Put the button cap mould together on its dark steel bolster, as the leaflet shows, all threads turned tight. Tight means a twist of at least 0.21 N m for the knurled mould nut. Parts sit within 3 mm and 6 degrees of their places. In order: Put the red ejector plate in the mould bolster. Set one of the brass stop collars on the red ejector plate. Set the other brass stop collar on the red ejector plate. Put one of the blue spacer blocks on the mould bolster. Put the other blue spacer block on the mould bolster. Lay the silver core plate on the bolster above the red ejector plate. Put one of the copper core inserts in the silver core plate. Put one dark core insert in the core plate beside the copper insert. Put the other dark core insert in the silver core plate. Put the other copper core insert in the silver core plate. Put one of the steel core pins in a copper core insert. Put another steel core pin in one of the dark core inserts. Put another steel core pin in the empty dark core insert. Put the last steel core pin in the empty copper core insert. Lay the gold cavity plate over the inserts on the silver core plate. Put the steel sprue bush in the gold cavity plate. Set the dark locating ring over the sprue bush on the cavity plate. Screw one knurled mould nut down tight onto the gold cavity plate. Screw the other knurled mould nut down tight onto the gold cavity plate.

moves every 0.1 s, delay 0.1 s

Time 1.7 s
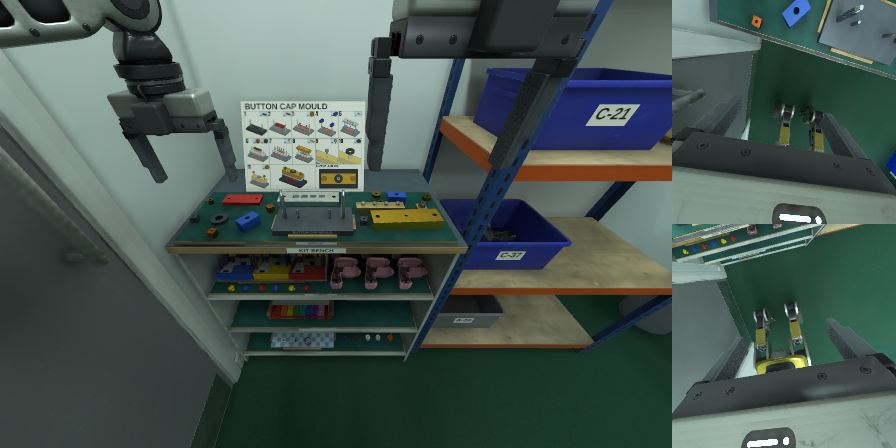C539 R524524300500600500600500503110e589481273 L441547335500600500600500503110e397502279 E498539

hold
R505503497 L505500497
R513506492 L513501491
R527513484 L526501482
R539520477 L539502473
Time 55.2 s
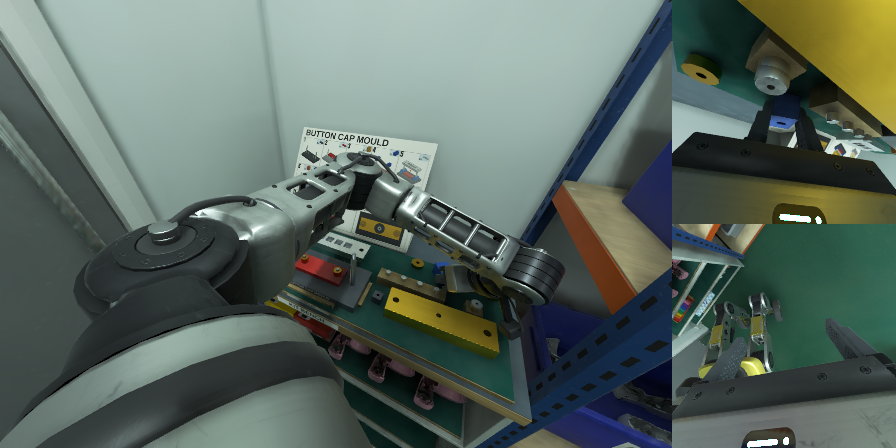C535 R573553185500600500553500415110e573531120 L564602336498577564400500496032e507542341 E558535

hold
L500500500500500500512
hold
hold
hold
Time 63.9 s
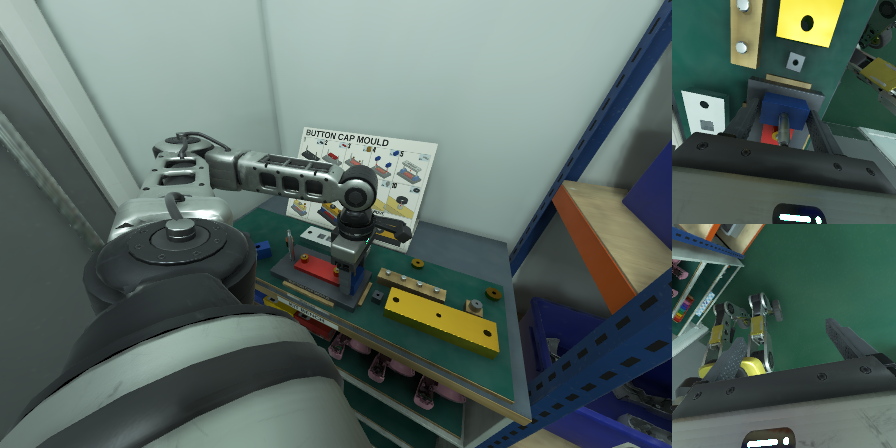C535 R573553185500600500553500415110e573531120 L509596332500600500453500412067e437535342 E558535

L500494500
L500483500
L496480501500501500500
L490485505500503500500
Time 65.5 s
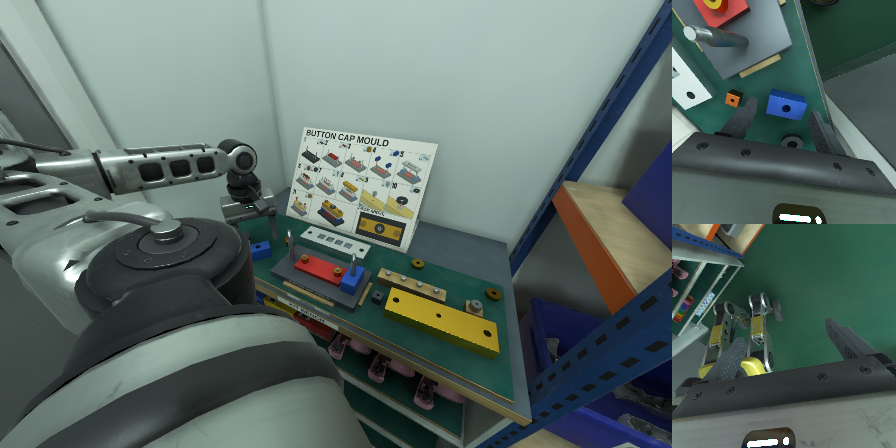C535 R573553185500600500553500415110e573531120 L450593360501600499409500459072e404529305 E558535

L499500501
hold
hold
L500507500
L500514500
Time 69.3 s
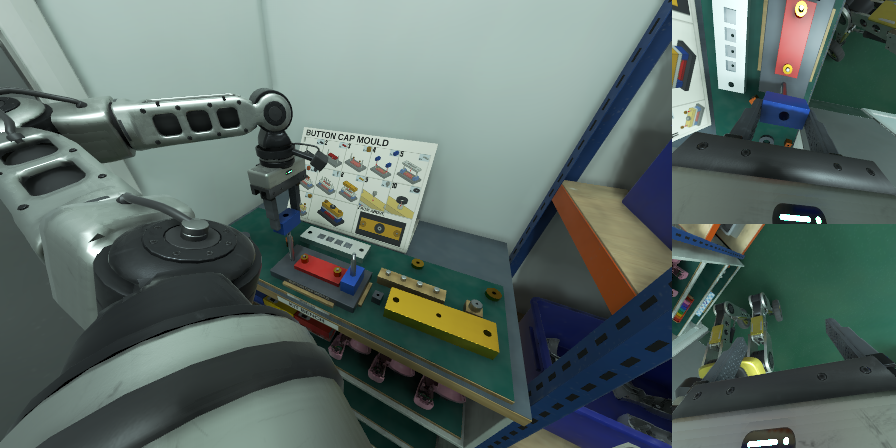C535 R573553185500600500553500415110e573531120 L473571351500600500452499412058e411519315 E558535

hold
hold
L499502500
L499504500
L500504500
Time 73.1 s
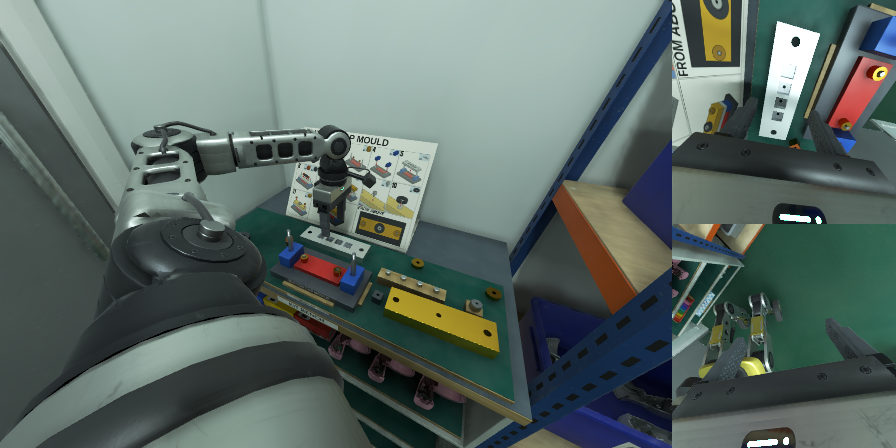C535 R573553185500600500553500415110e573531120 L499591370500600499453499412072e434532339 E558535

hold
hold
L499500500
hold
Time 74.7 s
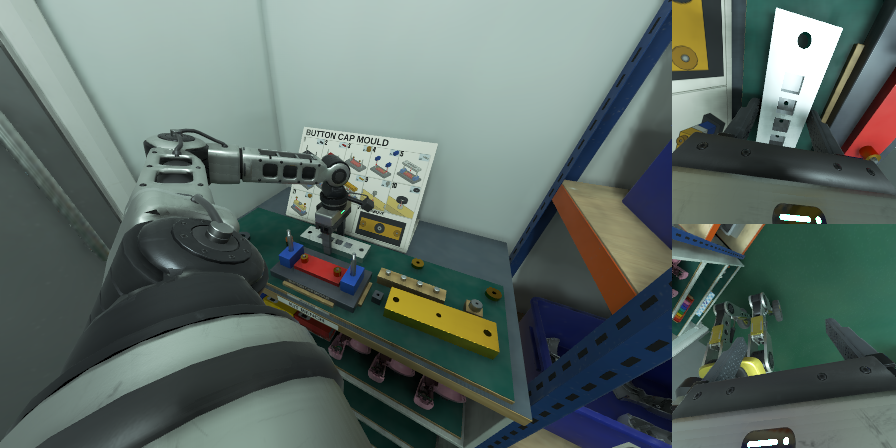C535 R573553185500600500553500415110e573531120 L499605370500600500453500412057e435534340 E558535

L500500500500500500490
L500500500500500500490
L500500500500500500490
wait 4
L500488500
L500473500
L500453499
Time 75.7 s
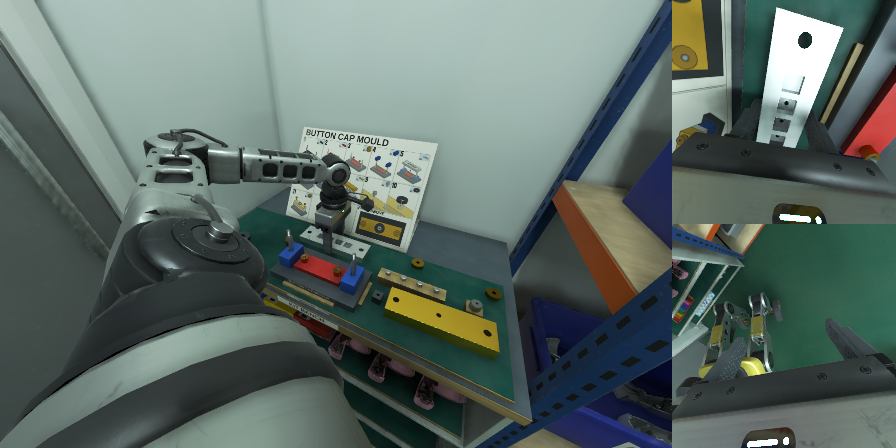C535 R573553185500600500553500415110e573531120 L499603370500600500453500412058e435534340 E558535

L499441494
L495440480
L490449464
L486468450e476489482
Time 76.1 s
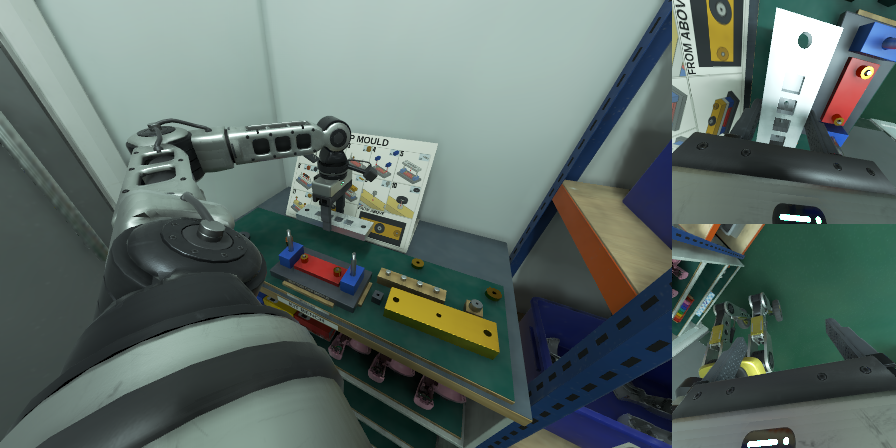C535 R573553185500600500553500415110e573531120 L498581367500600500453500412058e431530338 E558535

L485486443
L487498452
L491504467
L496504483
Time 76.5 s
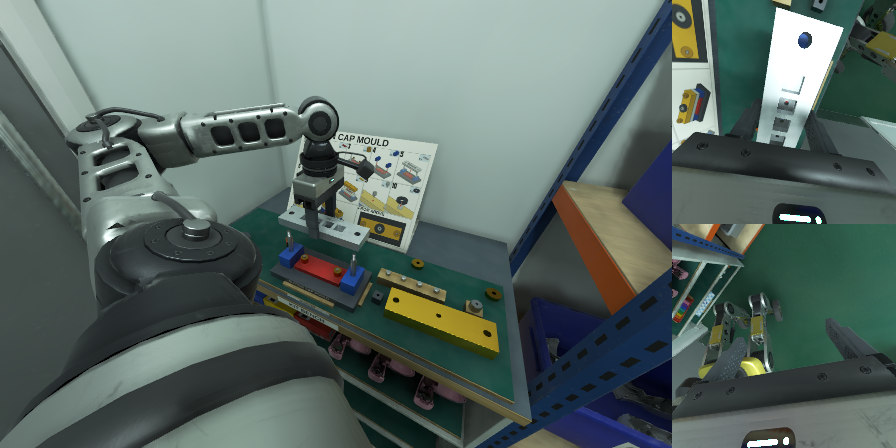C535 R573553185500600500553500415110e573531120 L492573346500600501453501412058e422526330 E558535

hold
hold
hold
L500500500
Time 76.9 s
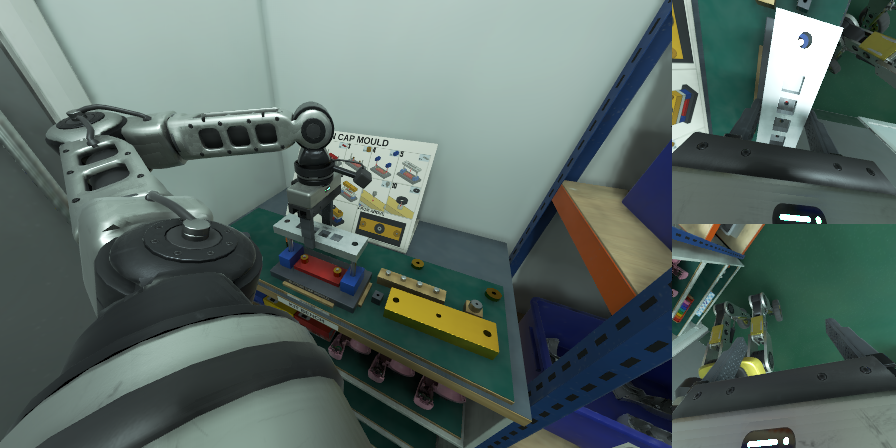C535 R573553185500600500553500415110e573531120 L491575341500600500453500412058e420525328 E558535

L500502500
L500503500
L500503500
L500504500
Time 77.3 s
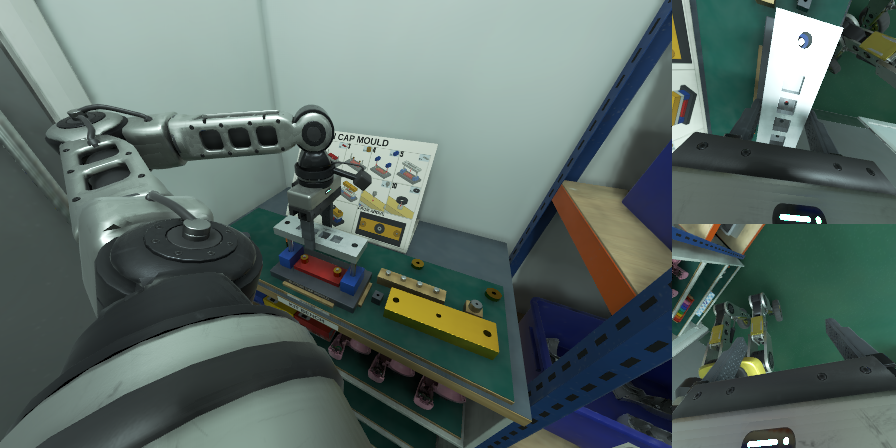C535 R573553185500600500553500415110e573531120 L491576342500600500453500412058e420525328 E558535

L500506500
L500514500
L500524500
L499528499
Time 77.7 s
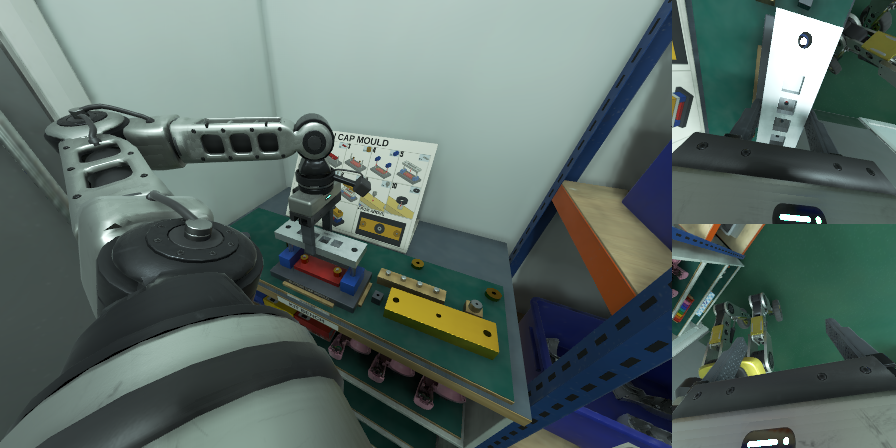C535 R573553185500600500553500415110e573531120 L491580342500600500453500412058e420524328 E558535

L500527499500500500500
L500518500
L500508500
hold
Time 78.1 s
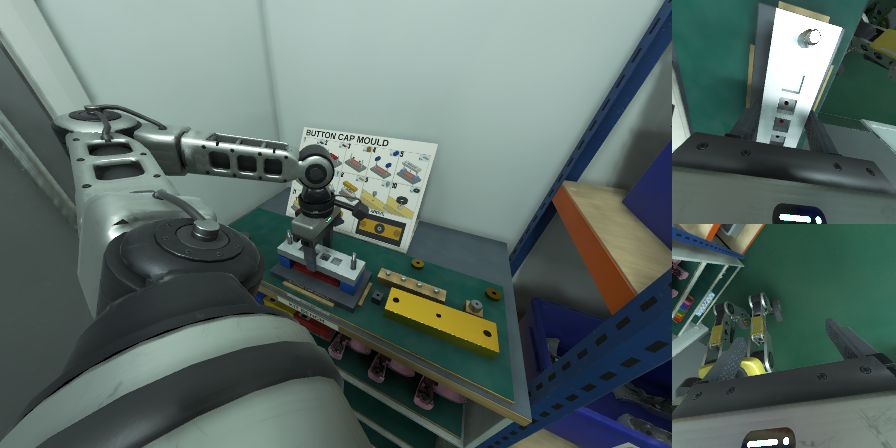C535 R573553185500600500553500415110e573531120 L491592341500600500453500412058e421524329 E558535

hold
L500501500501500501510
L500501500501500501509
hold
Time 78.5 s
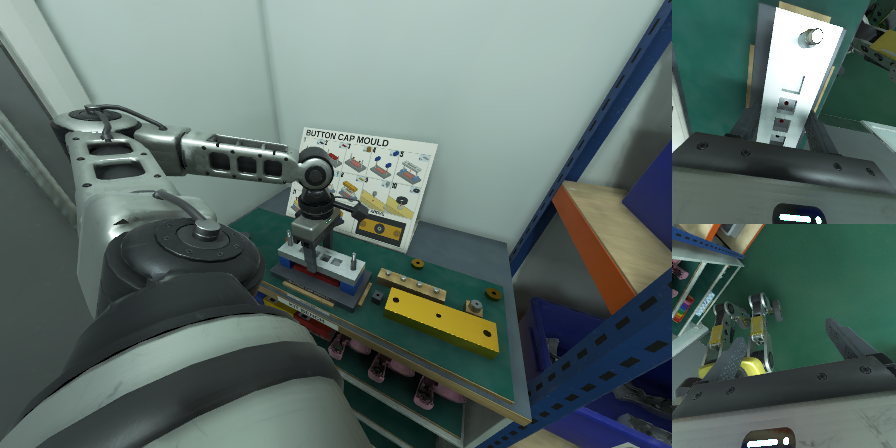C535 R573553185500600500553500415110e573531120 L491592342501600500453500412060e421524329 E558535

hold
L500498500
L500489500
L499477501500499500500
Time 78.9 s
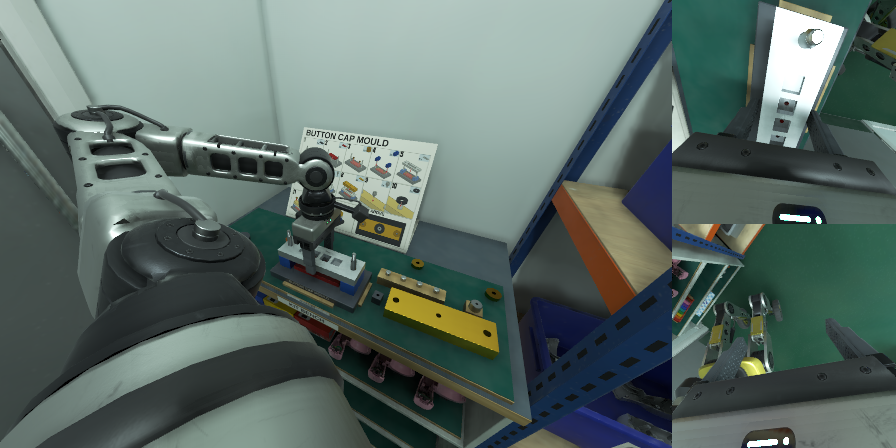C535 R573553185500600500553500415110e573531120 L491592342500600500453500412067e421524329 E558535

L494463507500495500500
L487457516500489500467
L476469531500479500500e488498487
L466485543499471500500
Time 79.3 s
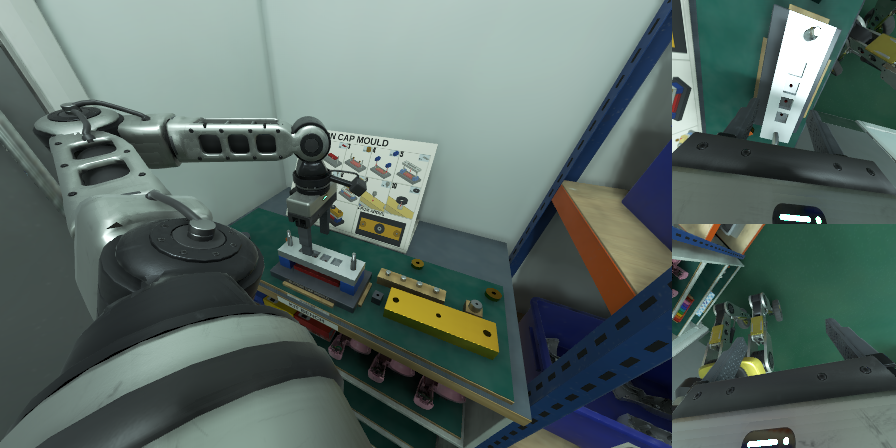C535 R573553185500600500553500415110e573531120 L488578345500600501460500408065e418523326 E558535

L460496549499467500500
L461502549500467500500
L469513540501473501500
L478526528501482501500
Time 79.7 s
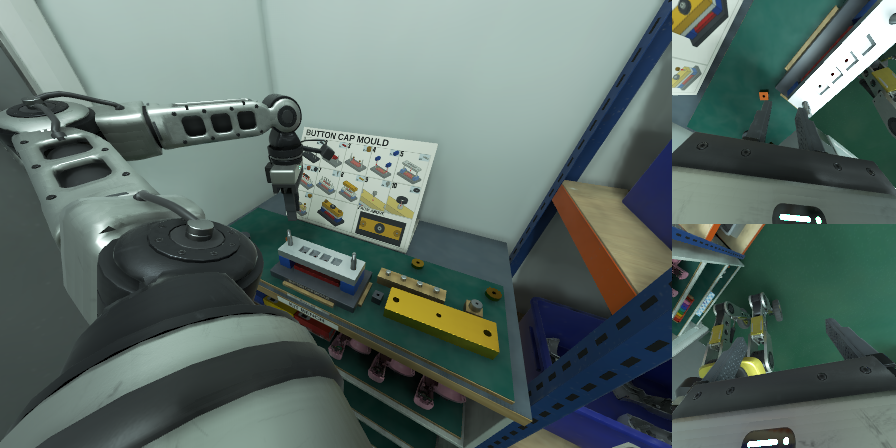C535 R573553185500600500553500415110e573531120 L473574364501600499505499400034e415520321 E558535

L489538514501491501500
L496544505
L500536501
L500523500500500500500
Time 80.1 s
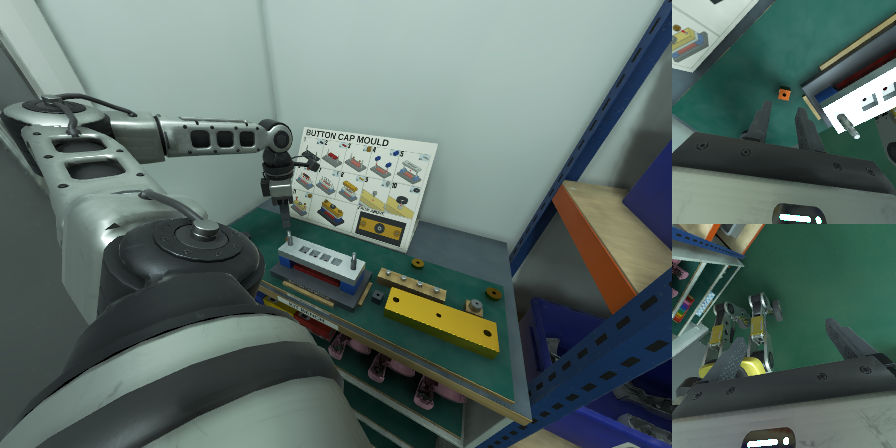C535 R573553185500600500553500415110e573531120 L467589372500600500522500402034e416521323 E558535

L500511499
hold
hold
hold
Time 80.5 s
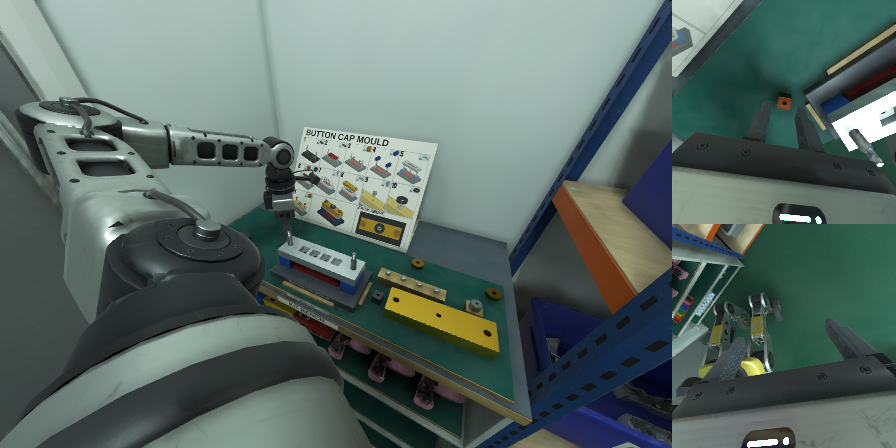C535 R573553185500600500553500415110e573531120 L467595372500600500522500402034e417521324 E558535

L500508500500498500500
L500516499500496500500
L500516500
L500510500
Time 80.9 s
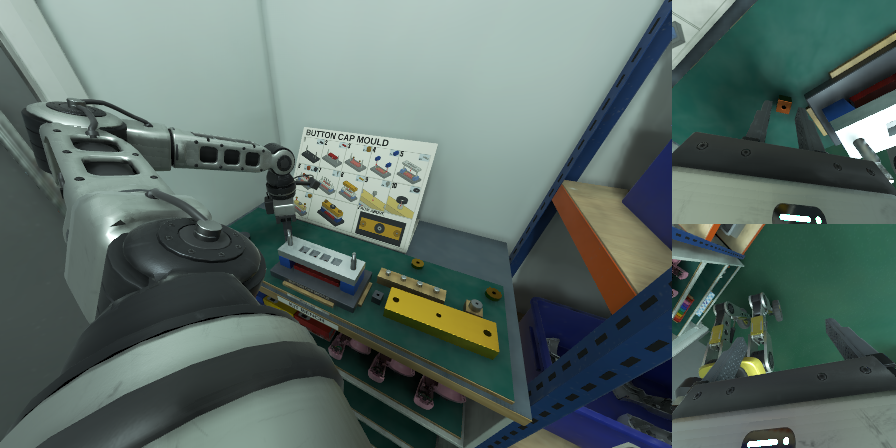C535 R573553185500600500553500415110e573531120 L467599372500600500525500403034e417521324 E558535

L500506500
L500505500
L500504500
hold
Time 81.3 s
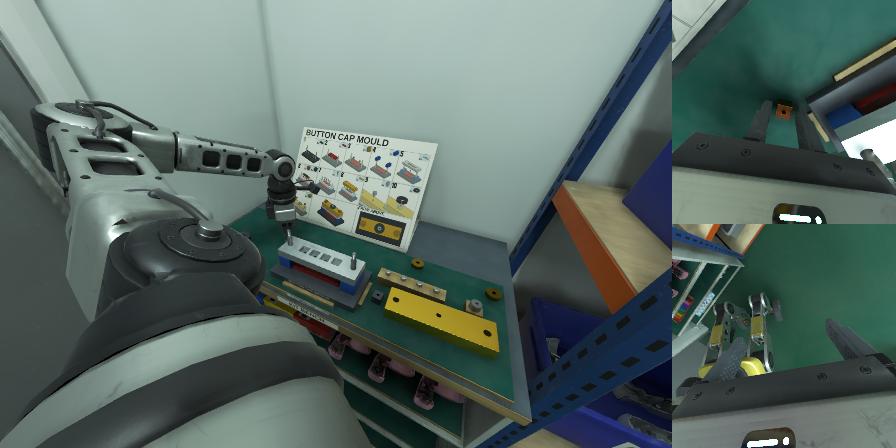C535 R573553185500600500553500415110e573531120 L467602372500600500525500403034e418522325 E558535

hold
L500499500500500500466
hold
hold
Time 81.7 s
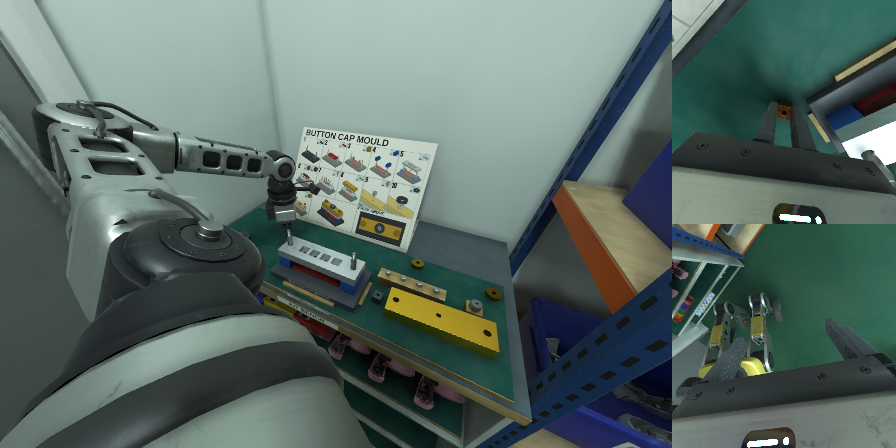C535 R573553185500600500553500415110e573531120 L467602372500600500525500403019e418522325 E558535

L500500500
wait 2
L500486500e496502496
L501471500
L502456498500501500500
L506450493500504500500
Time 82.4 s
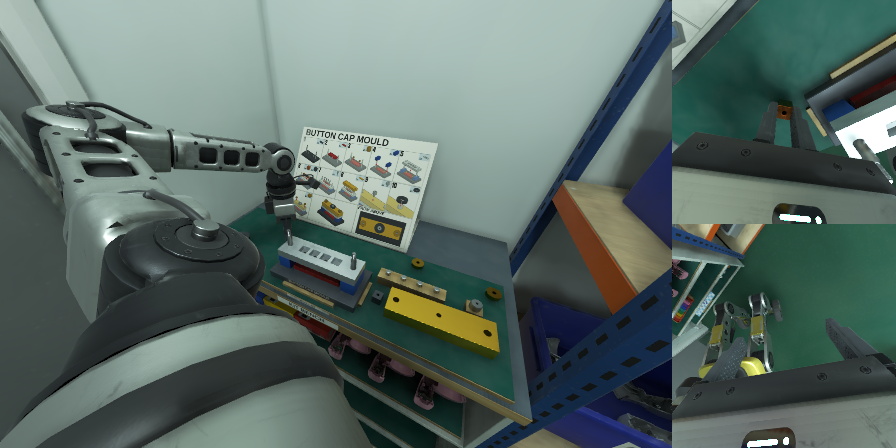C535 R573553185500600500553500415110e573531120 L467596372500600500525500403019e417522324 E558535

L518463480500512500500
L532483466500520500500
L542495456502526502500
L546499451504529504500
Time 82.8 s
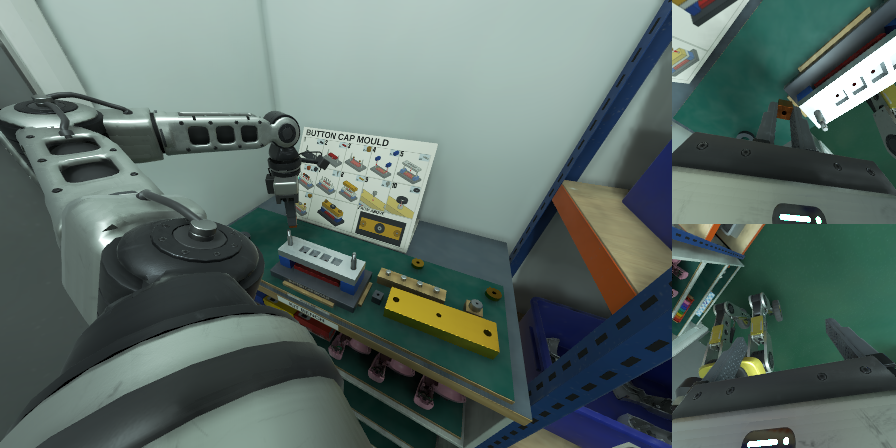C535 R573553185500600500553500415110e573531120 L475581364500600501509501400019e416521322 E558535

L547502450505531505500
L545504453506529504500
L535503464506522503500
L522502477506514502500
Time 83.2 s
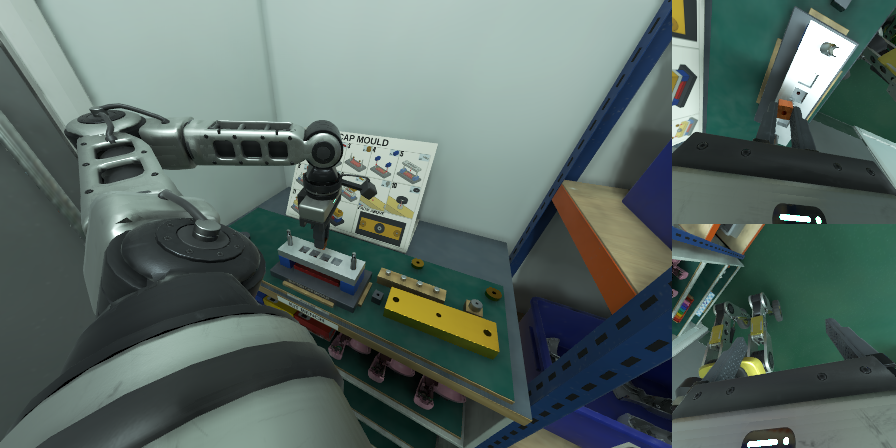C535 R573553185500600500553500415110e573531120 L494581343495599510465508407019e425526333 E558535

L511501490504507501500
hold
L500500500
hold
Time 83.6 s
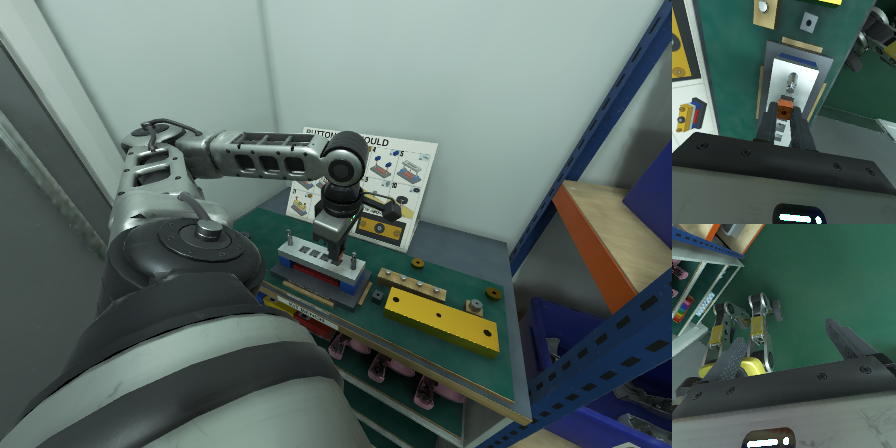C535 R573553185500600500553500415110e573531120 L500582337495598517453512413019e432530338 E558535

hold
hold
L500503500
L499506500
L499506500
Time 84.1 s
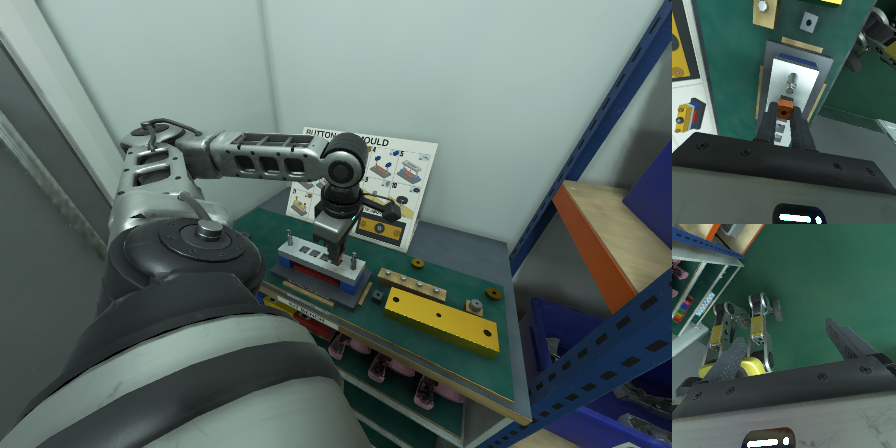C535 R573553185500600500553500415110e573531120 L500583337495598517453512413019e431530338 E558535

L500504500
L501502498
L501501497499500500500
L501501498495500498500
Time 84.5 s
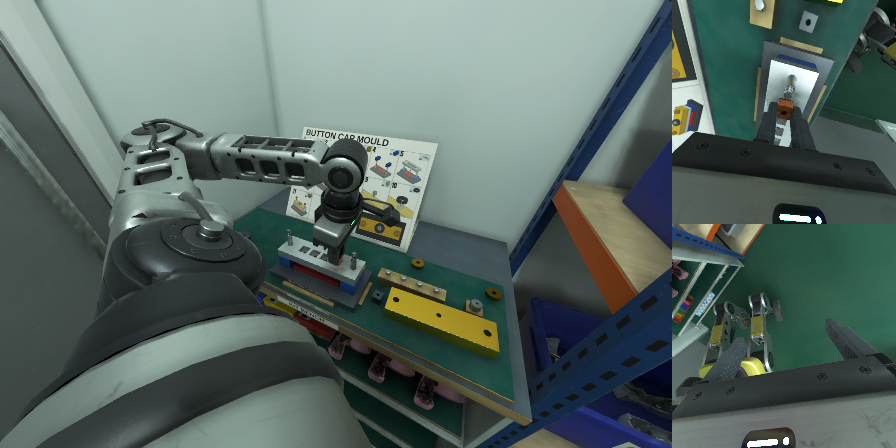C535 R573553185500600500553500415110e573531120 L500584336495598517453512413019e431530338 E558535

L500502500491500497500
L500503501489500497500
L499503502490500497500
L499504502494500498500
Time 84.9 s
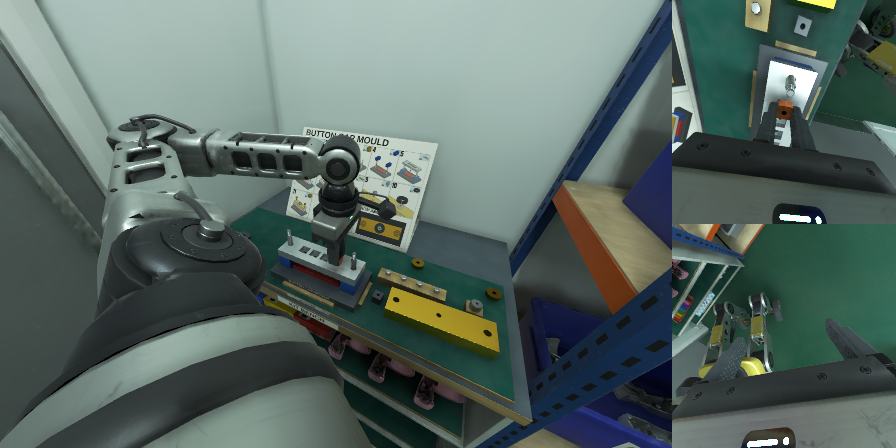C535 R573553185500600500553500415110e573531120 L500585336499600504453502412019e429529336 E558535

L499505501
hold
hold
hold
L500506501
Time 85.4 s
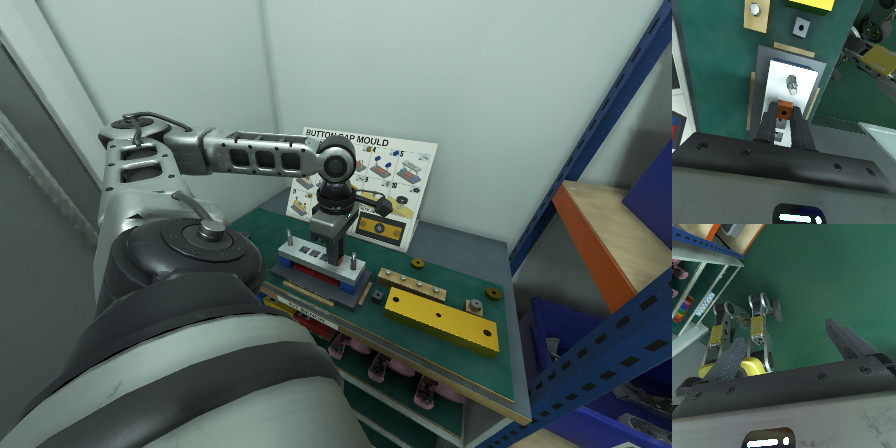C535 R573553185500600500553500415110e573531120 L500586337500600500453500412019e428527335 E558535

L500509501
L500511500
L500512500
hold
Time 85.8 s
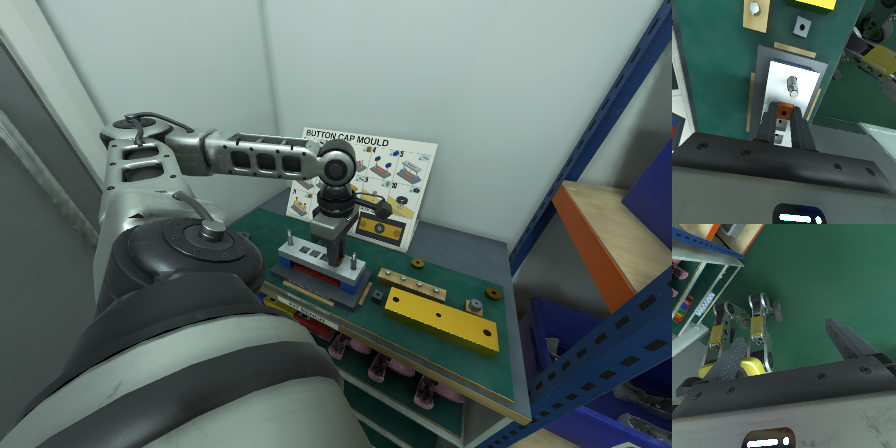C535 R573553185500600500553500415110e573531121 L500587337500600501453501412019e428528336 E558535

hold
L499506500
L499502500
L499501500
hold
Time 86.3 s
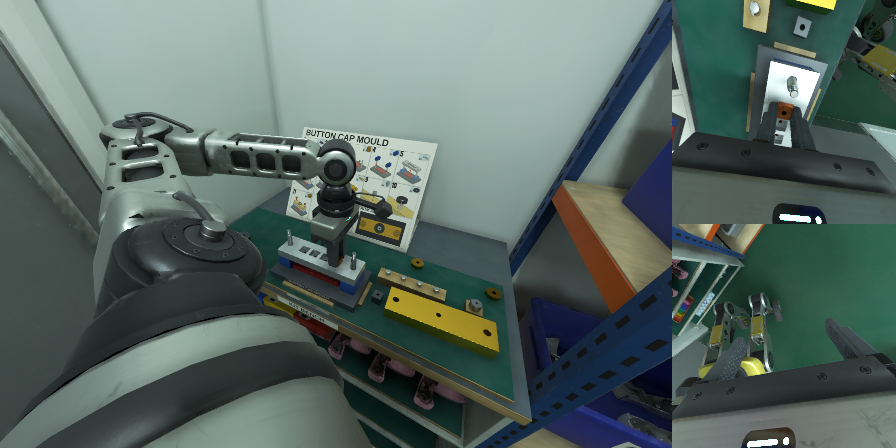C535 R573553185500600500553500415110e573531120 L500587337500600501453501412019e428527335 E558535

hold
L499501500499500500510
hold
L500498500
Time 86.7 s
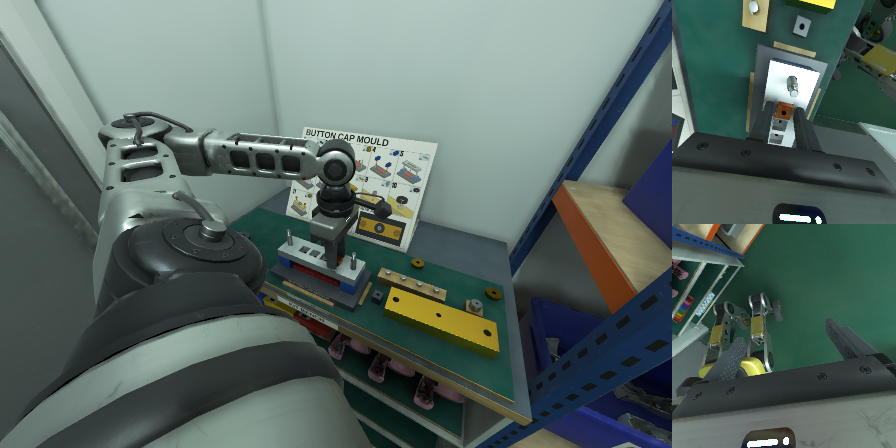C535 R573553185500600500553500415110e573531120 L500587337500600500453500412029e428527335 E558535

L501488500e500505501
L504478498
L515477492500502500500
L529484485500503500505
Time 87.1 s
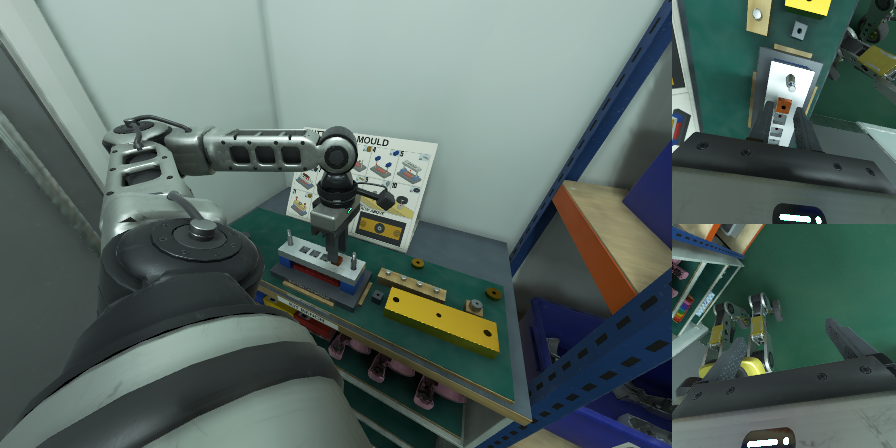C535 R573553185500600500553500415110e573531120 L501581336500600500453500412029e428529336 E558535

L543497478500503500500
L548510474500503500500
L537527480500503500500
L521538488
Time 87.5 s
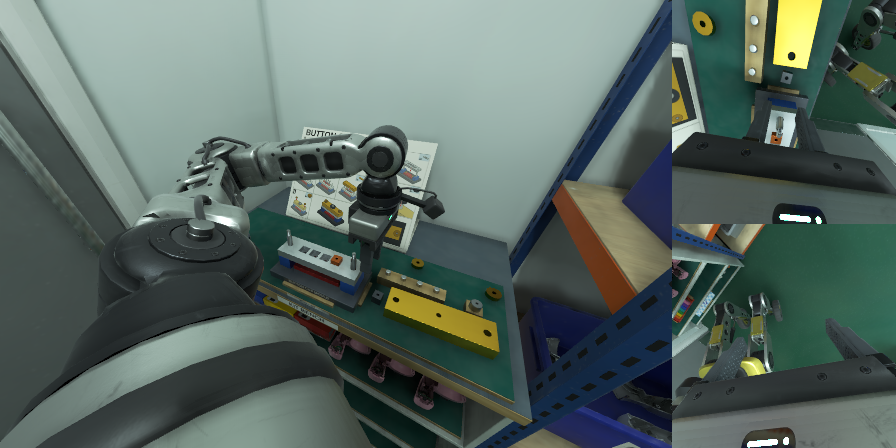C535 R573553185500600500553500415110e573531120 L519582326500600500448500414034e448539346 E558535

L508535495
L502523499
L500511500
L500504500
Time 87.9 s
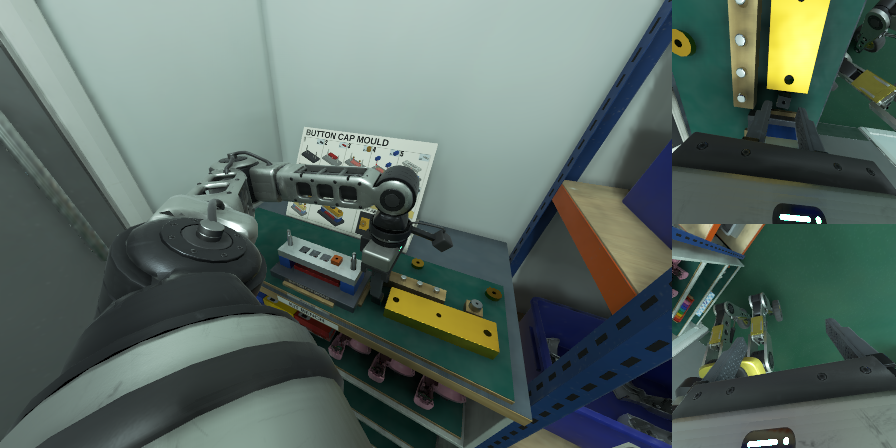C535 R573553185500600500553500415110e573531120 L522594325500600500448500415034e454545347 E558535

hold
hold
L500508500500502500500
L500516501500504500500
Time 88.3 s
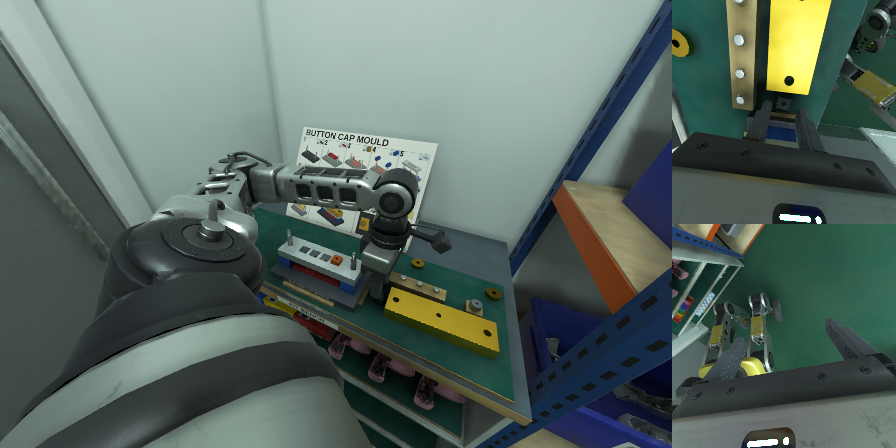C535 R573553185500600500553500415110e573531120 L522595325500600500448500415034e454546347 E558535

L500516500
L500510500
L500506500
L500506500
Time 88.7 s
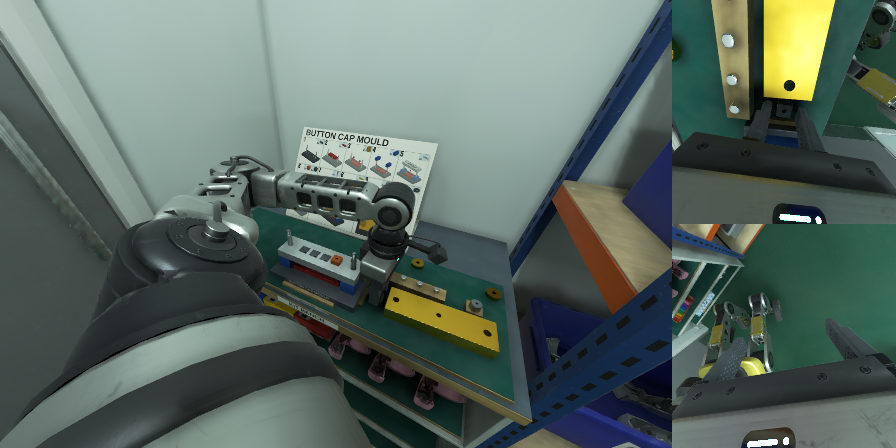C535 R573553185500600500553500415110e573531120 L522601325500600500445500417034e453547347 E558535

hold
hold
hold
L500500500501500500466
hold
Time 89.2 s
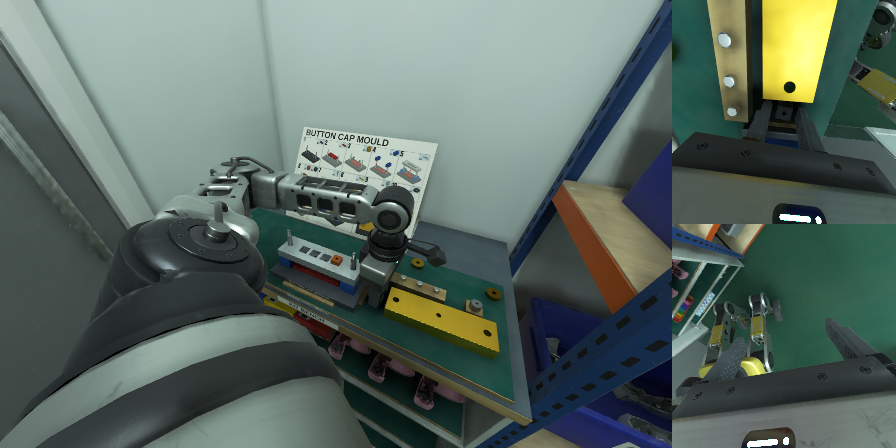C535 R573553185500600500553500415110e573531120 L522602325500600500445500417034e453547347 E558535

hold
hold
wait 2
L500487500
L500471500
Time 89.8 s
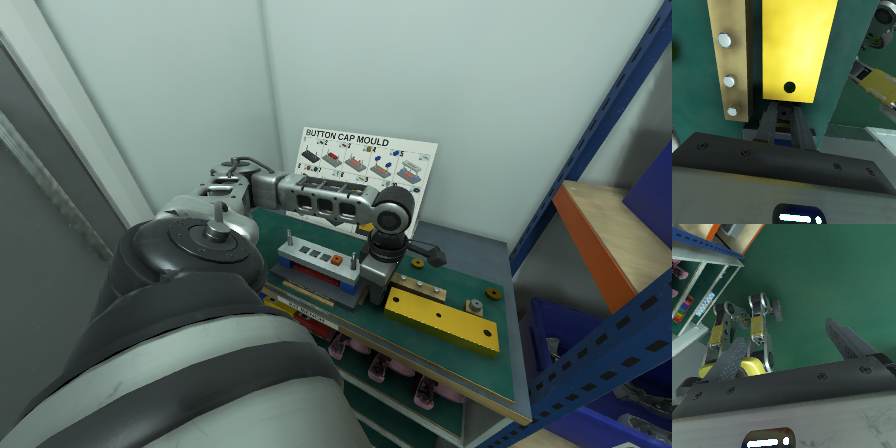C535 R573553185500600500553500415110e573531120 L522602325500600501445501417020e453548347 E558535

L500453500
L499441500e506485504
L495442502499500501500
L488452506499499501500
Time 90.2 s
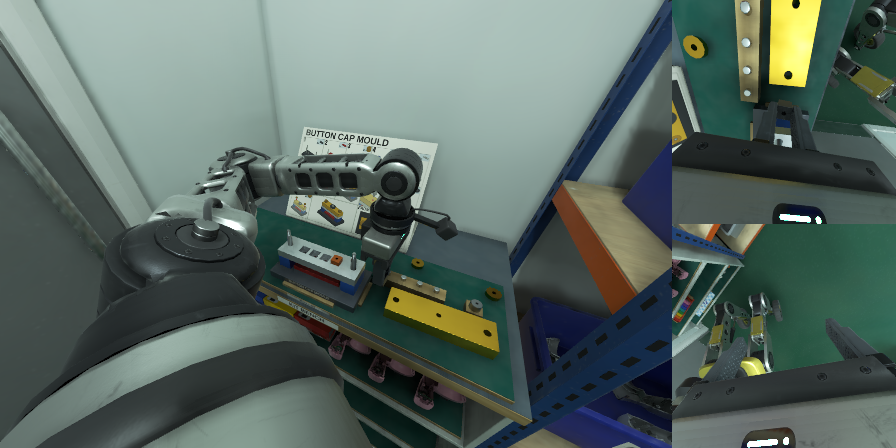C535 R573553185500600500553500415110e573531120 L522584325501600501445501417020e455543348 E558535

L471472515499497500500
L454489523500495500500
L445499527503495501500
L448503527506495502500
